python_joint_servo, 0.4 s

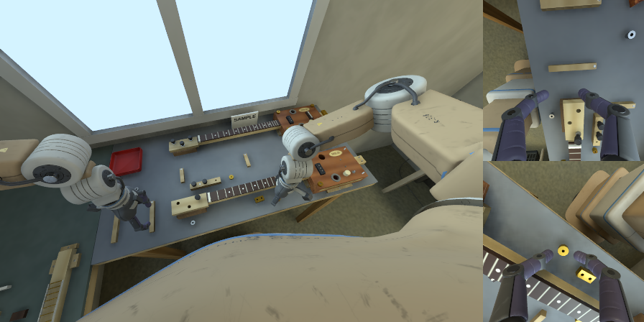R joints 75 29 -115 114 -65 -25 47, 262 -217 34, 0 0 -100, -58 81 0, 32, tips 0 -25 146, 0 24 146. L joints 88 37 -114 120 -68 -14 -9, 296 251 102, 0 0 -100, 100 0 0, 47, tips 0 32 146, 0 -32 146. Torso joints 651. Base. Head -14 57. Camera 83 -17 646, 52 -13 -84, -25 -97 0
right.servo_j([1.309, 0.508, -2.011, 1.996, -1.133, -0.441, 0.823])
right.gripper.move(0.032)
right.move_thumb(0.000, -0.025, 0.146)
right.move_index(0.000, 0.024, 0.146)
left.servo_j([1.542, 0.642, -1.996, 2.092, -1.188, -0.238, -0.163])
left.gripper.move(0.047)
left.move_thumb(0.000, 0.032, 0.146)
left.move_index(0.000, -0.032, 0.146)
torso.move(0.651)
base.move(0.000, 0.000, 0.000)
head.move(-0.250, 1.000)

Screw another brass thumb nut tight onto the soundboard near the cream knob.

right.servo_j([1.267, 0.502, -2.022, 1.940, -1.091, -0.464, 0.768])
right.gripper.move(0.022)
right.move_thumb(0.000, -0.020, 0.146)
right.move_index(0.000, 0.019, 0.146)
left.move_thumb(0.000, 0.032, 0.145)
head.move(-0.249, 1.000)
